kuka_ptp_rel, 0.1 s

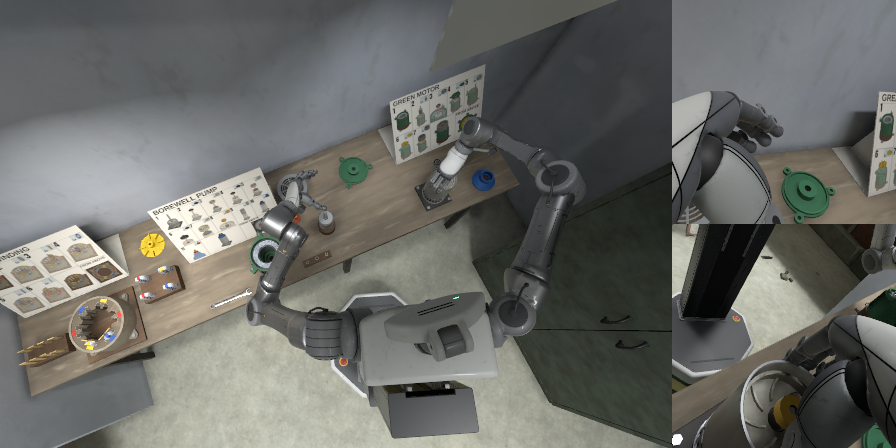R joints 88 51 -121 66 -26 75 49, 611 -241 172, 0 -1 -100, -71 70 -1, 94, tips 9 -5 134, 25 106 137, 7 105 135, -11 103 131. L joints 10 36 1 139 47 -77 71, 556 241 290, 19 -74 -64, -97 -26 1, 104, tips 8 15 130, 25 -117 132, 7 -117 133, -12 -118 128. Torso joints 811. Base. Camera 97 202 1436, 28 -1 -96, -7 -100 -1

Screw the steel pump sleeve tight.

R: PTP_REL {A1 -0.15, A2 3.22, A3 0.18, A4 5.22, A5 1.31, A6 -8.91, A7 8.50}
R: GRIP(81.3)
L: PTP_REL {A1 0.01, A2 0.00, A3 0.01, A4 -0.06, A5 0.03, A6 0.02, A7 -0.03}
